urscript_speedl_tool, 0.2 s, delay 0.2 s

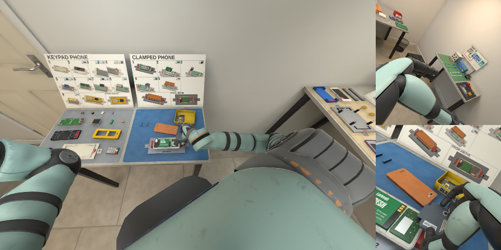R -24 553 309, -37 93 -1, -3 0 100, 28, tips 14 13 91, 14 68 92, 5 38 53. L -596 93 -32, -94 17 30, 26 -21 94, 81, tips 13 10 103, 18 -89 104, 3 -89 105. Base. Head -31 53. Camera 1459, 2 82 57, 100 -2 0

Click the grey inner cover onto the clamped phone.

speedl(in_tool([0.021, -0.015, 0.028, 0.00, 0.00, 0.00]), a=5) # right
rq_move(214) # right
set_thumb([0.000, 0.000, 0.000]) # right
set_index([0.000, 0.000, 0.000]) # right
set_middle([0.000, 0.000, 0.000]) # right
speedl(in_tool([0.000, 0.000, 0.000, 0.00, 0.00, 0.00]), a=5) # left
rq_move(0) # left
set_thumb([0.000, 0.000, 0.000]) # left
set_index([0.000, 0.000, 0.000]) # left
set_middle([0.000, 0.000, 0.000]) # left
set_base([0.000, 0.000, 0.00])
set_head([0.00, 0.00])
